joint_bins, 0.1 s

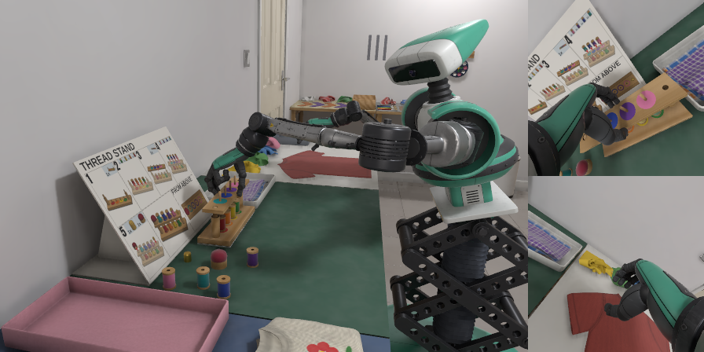R joints 14 52 10 140 29 -75 38, 523 -296 128, 40 -3 -92, 91 -8 40, 47, tips 14 16 124, 21 78 125, 4 78 125, -13 78 122, -28 80 110. L joints 116 56 -98 91 73 -59 41, 669 266 112, 1 -2 -100, -100 0 -1, 50, tips 15 -15 124, 24 -80 125, 6 -80 126, -10 -43 56, -22 -42 50. Torso joints 132. Base. Camera 331 1307 496, 21 -93 -30, -97 -22 1

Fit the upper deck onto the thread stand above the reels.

128 128 128 128 128 128 128 125 128 128 128 128 128 128 128 128 128 128 128 128 128 128 128 127 128 128 128 128 129 128 94 128 128 128 128 128 128 128 128 128 128 128 128 128 128 128 128 128 128 128
